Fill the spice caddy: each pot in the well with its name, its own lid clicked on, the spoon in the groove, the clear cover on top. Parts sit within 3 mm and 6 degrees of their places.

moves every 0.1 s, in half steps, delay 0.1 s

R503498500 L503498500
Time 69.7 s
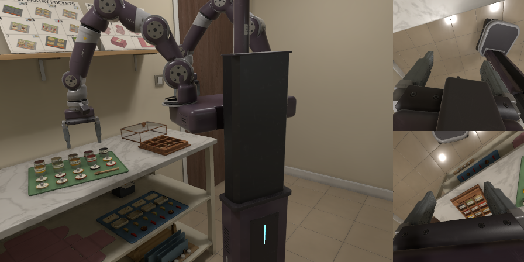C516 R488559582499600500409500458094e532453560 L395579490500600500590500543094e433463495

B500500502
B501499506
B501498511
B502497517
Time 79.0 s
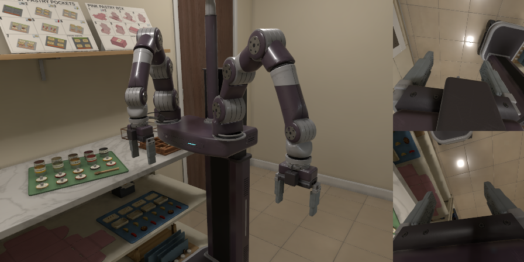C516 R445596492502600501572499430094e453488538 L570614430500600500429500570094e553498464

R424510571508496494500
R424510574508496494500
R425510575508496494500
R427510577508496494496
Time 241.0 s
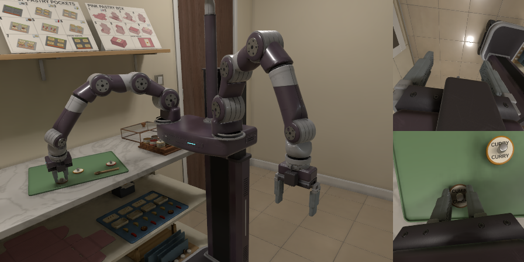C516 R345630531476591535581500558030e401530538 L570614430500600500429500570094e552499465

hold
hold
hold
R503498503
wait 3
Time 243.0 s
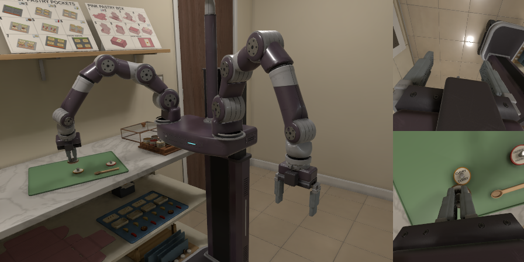C516 R358612552488591539596501528012e407509551 L570614430500600500429500570094e552499465

R558498597501546499500
R560498596501546499500
R560498596501546499500
R557500596501546499500
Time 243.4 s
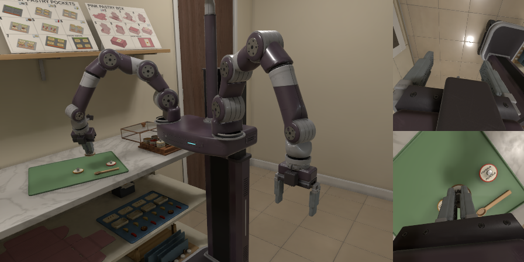C516 R370612573502591541600501493012e409504562 L570614430500600500429500570094e552499465

R556500595501546499500
R557498593501546499500
R557498593501546499500
R558500592501546499500
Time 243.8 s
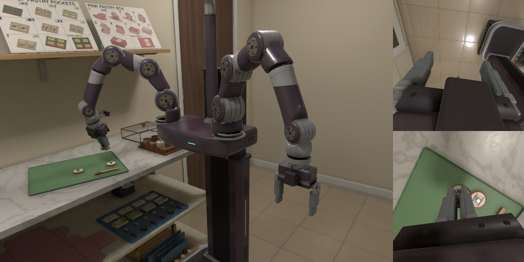C516 R383612593517591538591500459012e410501576 L570614430500600500429500570094e552499465

R558498592503546500500
R557498593503546500500
R556498592501546499500
R556500589501546499500
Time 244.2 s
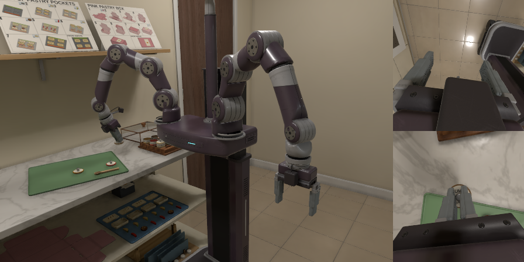C516 R396612613528591530572500430012e413500591 L570614430500600500429500570094e552499465

R556500589501546499500
R554498590501544499500
R553498589501544499500
R553500589503546497500
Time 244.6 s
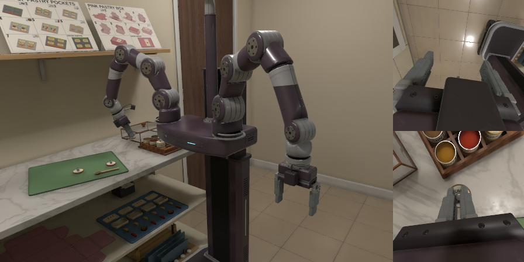C516 R408612633537591517543499410012e418502606 L570614430500600500429500570094e552499465

R553500589504544499500
R547498580503540500500
R536498561501530499500
R524500538501520499500
